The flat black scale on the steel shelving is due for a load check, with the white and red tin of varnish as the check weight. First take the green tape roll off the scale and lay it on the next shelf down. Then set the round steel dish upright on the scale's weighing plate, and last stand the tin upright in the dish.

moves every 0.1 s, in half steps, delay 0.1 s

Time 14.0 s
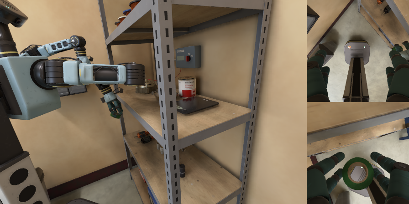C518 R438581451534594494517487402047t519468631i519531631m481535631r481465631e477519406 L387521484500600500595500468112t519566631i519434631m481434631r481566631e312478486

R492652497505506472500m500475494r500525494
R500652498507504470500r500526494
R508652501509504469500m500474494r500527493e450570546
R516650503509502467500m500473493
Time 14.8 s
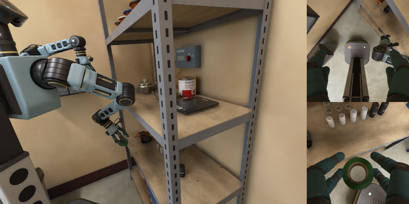C518 R442627452562578496508490401047t519468631i519531631m481535631r481465631e462540418 L387521484500600500595500468112t519566631i519434631m481434631r481566631e312478486

R566632520512502473500m500470492r500530492e420562521
R582618525512502477500r500531491e426548519
R600600531514502483500m500469491e434540514
R605574534513502489500m500468491r500532491
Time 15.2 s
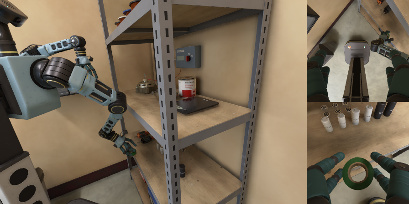C518 R453648455573568499504494400047t519468631i519531631m481535631r481465631e449551422 L387521484500600500595500468112t519566631i519434631m481434631r481566631e312478486

R603546533510502495500
R582524523m500467490r500533490
R553510515504500500500
R526502506m500466490
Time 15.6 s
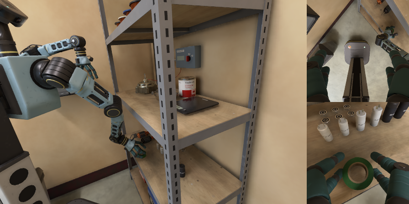C518 R468656461575566501503499400047t519468631i519531631m481535631r481465631e442555422 L387521484500600500595500468112t519566631i519434631m481434631r481566631e312478486

Rm500465489r500534489
Rr500535489
Rm500464489
Rm500464488r500536488
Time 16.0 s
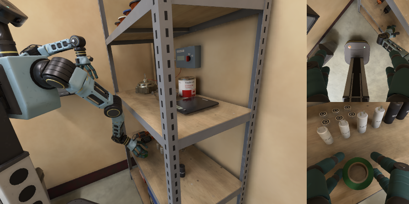C518 R470656461575566502503500400047t519468631i519531631m481535631r481465631e443555422 L387521484500600500595500468112t519566631i519434631m481434631r481566631e312478486

Rm500463488
R500510500r500537488
R500530500m500462487r500537487
R500544500r500538487
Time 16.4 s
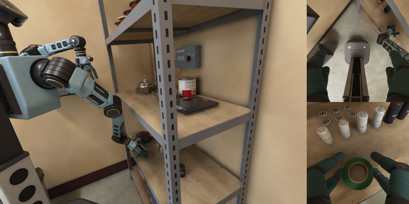C518 R470657461575566502503500400047t519468631i519531631m481535631r481465631e442555422 L387521484500600500595500468112t519566631i519434631m481434631r481566631e312478486

R500542500m500461487
R498528498502498500500m500460486r500539486
R498514498
hold
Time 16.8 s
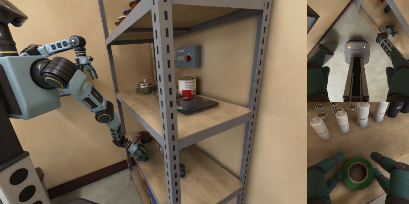C518 R470664461575566502503500400047t519468631i519531631m481535631r481465631e431561422 L387521484500600500595500468112t519566631i519434631m481434631r481566631e312478486

Rm500459486r500540486
Rm500459485
Rm500458485
Rt500493500i500507500m500464488r500535489
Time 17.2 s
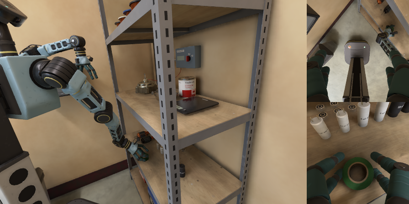C518 R470664461575566503503500400047t519468631i519531631m481535631r481465631e429561421 L387521484500600500595500468112t519566631i519434631m481434631r481566631e312478486

Rt500486500i500515500m500471493r500527493
Rm500473494r500525494
Rm500475495r500524495
Rm500477496r500522496
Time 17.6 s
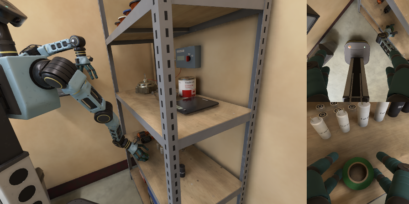C518 R470664461575566503504500400072t519456631i519543631m481535631r481465631e429561421 L387521484500600500595500468112t519566631i519434631m481434631r481566631e312478486

Rm500479496r500520497
Rm500480497r500518497
Rm500482498r500516498
Rm500484498r500514498
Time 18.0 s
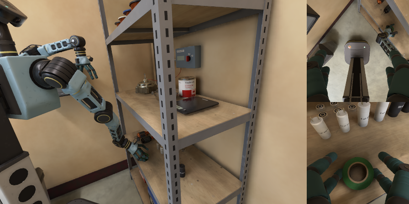C518 R470664461575566503504500400075t519454631i519546631m481536631r481465631e429561421 L387521484500600500595500468112t519566631i519434631m481434631r481566631e312478486

Rm500486498r500512499
Rm500488499r500510499
Rm500490499r500508499
Rm500492499r500506499
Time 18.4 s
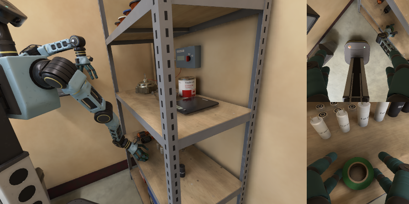C518 R470664461575566503504500400075t519454631i519546631m481536631r481464631e429561421 L387521484500600500595500468112t519566631i519434631m481434631r481566631e312478486

Rm500494500r500504500
Rm500496500r500503500
Rm500498500r500501500
Rm500501500r500499500
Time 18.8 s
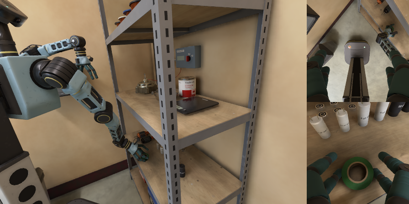C518 R470664461575566503504500400075t519454631i519546631m481536632r481463631e429562421 L387521484500600500595500468112t519566631i519434631m481434631r481566631e312478486

Rm500502500r500498500
Rm500504500r500497500
Rm500506500r500496500
Rm500507500r500494500
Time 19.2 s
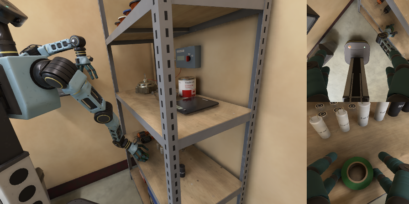C518 R470664461575566503504500400075t519454631i519546631m481537631r481460631e429562421 L387521484500600500595500468112t519566631i519434631m481434631r481566631e312478486

Rm500508500
R498494498m500507499r500496500
R496474498m500506499
R492448497
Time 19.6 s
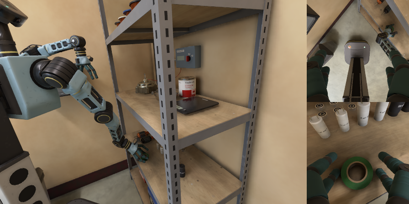C518 R470663461575566503504500400075t519454631i519546631m481546631r481455631e431561421 L387521484500600500595500468112t519566631i519434631m481434631r481566631e312478486

R482428496502502498500m500501500
R466422493502504496500m500499501
R447436489505506494500
R431454488505506492500m500499500
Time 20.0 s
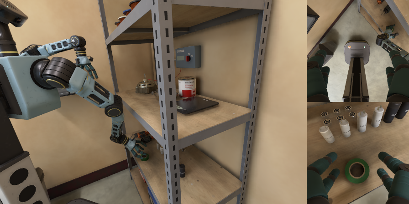C518 R465653460576565503502502400075t519454631i519546631m481547631r481454631e445553423 L387521484500600500595500468112t519566631i519434631m481434631r481566631e312478486

R425464485507508495500
R423460481506508499500
R430436474505512507500
R439408468505514514500
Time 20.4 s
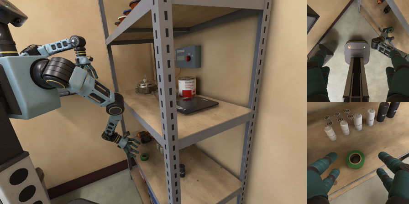C518 R455647458577564502499505400075t519454631i519546631m481546631r481454631e445552423 L387521484500600500595500468112t519566631i519434631m481434631r481566631e312478486

R449382465506516521500
R459368464504516524500
R469358463504516526500
R475354466502516526500
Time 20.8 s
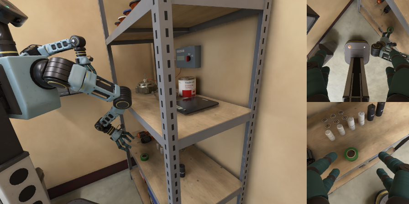C518 R446627452567574498489507401075t519454631i519546631m481546631r481454631e460541419 L387521484500600500595500468112t519566631i519434631m481434631r481566631e312478486

R481352468502516526500
R483352470502518526500
R482352474502518526500
R482350480502520526500
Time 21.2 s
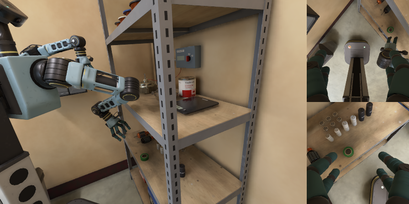C518 R443607448557582494481507402075t519454631i519546631m481546631r481454631e469533413 L387521484500600500595500468112t519566631i519434631m481434631r481566631e312478486

R481350486500520526500e535432465
R481350492500522526500
R482354500502524524500
R483360509502524522500e517430491
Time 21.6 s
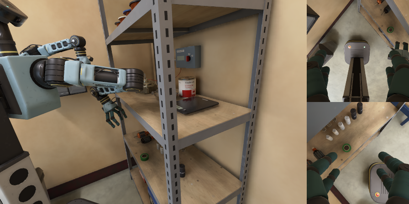C518 R440581446541591489468503405075t519454631i519546631m481546631r481454631e477520405 L387521484500600500595500468112t519566631i519434631m481434631r481566631e312478486

R495372514504524520500
R511386515509522515500
R543400516517524510500
R573412513524526504500
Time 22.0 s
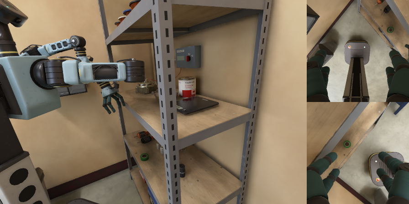C518 R440564448532594488457503410075t519454631i519546631m481546631r481454631e478512403 L387521484500600500595500468112t519566631i519434631m481434631r481566631e312478486

R604424507530526501500
R622438503534526497500
R635450500539524493500
R639460498541524492500
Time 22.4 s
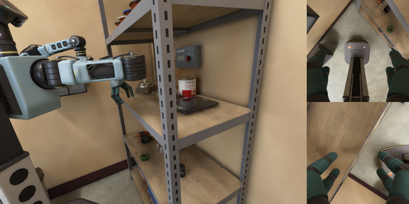C518 R456552450529596500445517418075t519454631i519546631m481546631r481454631e481507388 L387521484500600500595500468112t519566631i519434631m481434631r481566631e312478486

R641468497541522490500
R643474493539520489500
R641480493539518489500
R635482492539518489500
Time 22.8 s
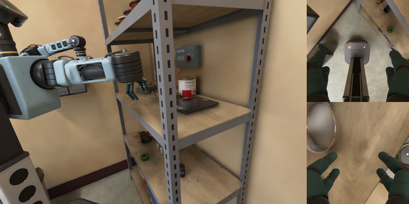C518 R482547450535592519436538433075t519454631i519546631m481546631r481454631e478504365 L387521484500600500595500468112t519566631i519434631m481434631r481566631e312478486

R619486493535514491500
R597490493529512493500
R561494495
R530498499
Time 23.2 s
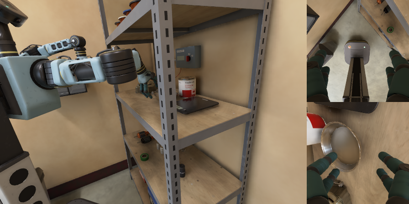C518 R498545449539587530433549444075t519454631i519546631m481546631r481454631e475503357 L387521484500600500595500468112t519566631i519434631m481434631r481566631e312478486

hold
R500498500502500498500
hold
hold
